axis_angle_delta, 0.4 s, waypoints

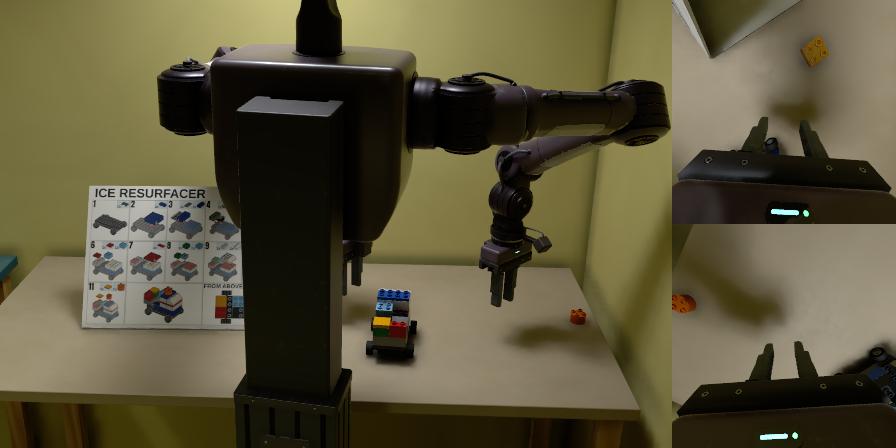R 368 -303 89, -1 0 -100, -82 57 1, 29. L 379 16 78, 0 0 -100, 94 -35 0, 45. Base. Camera -1221 -322 852, 91 21 -36, 22 -97 0

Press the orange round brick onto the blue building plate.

right position: 7.9 -11.9 -2.6; rotation: -0.02 0.00 -1.00 21.0
left position: 0.0 0.0 0.0
base: 0.0 0.0 0.0
